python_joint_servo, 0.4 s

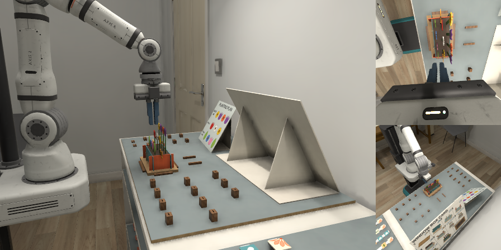R joints 15 -4 128 0 55 -101, 386 -87 184, 1 -1 -100, 100 -7 1, 6. Torso joints 451. Camera 161 -956 359, 36 91 -21, 93 -37 -1
arm.servo_j([0.258, -0.077, 2.240, -0.004, 0.967, -1.756])
arm.gripper.move(0.006)
torso.move(0.451)

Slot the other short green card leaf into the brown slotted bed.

arm.servo_j([0.419, -0.122, 2.154, 0.000, 1.097, -1.911])
arm.gripper.move(0.057)
